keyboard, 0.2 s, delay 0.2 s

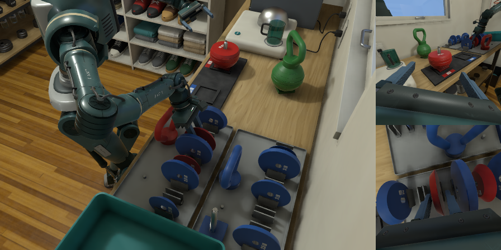R 33 786 707, 37 92 -16, -41 0 -91, 34. L 62 739 1376, 51 9 -86, -82 35 -45, 110. Base. Camera 1712, 0 72 69, 100 0 0

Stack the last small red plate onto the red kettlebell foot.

R> x34
